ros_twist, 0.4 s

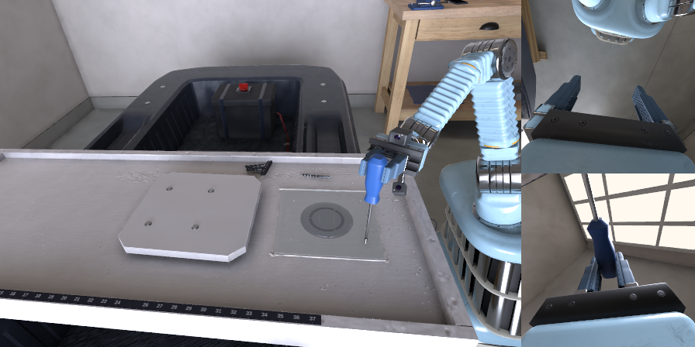R 450 -645 961, 83 -52 20, 52 85 1, 28. L 311 -32 961, 0 0 -100, 0 100 0, 94. Camera 925 -758 1298, -80 -14 -59, -13 99 -7

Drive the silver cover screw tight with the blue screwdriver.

right_twist: {linear: {x: 0.002, y: 0.003, z: 0.000}, angular: {x: 0.00, y: 0.00, z: 0.79}}
right_gripper: {position: 0.000}
left_twist: {linear: {x: 0.000, y: 0.000, z: 0.000}, angular: {x: 0.00, y: 0.00, z: 0.00}}
left_gripper: {position: 0.094}
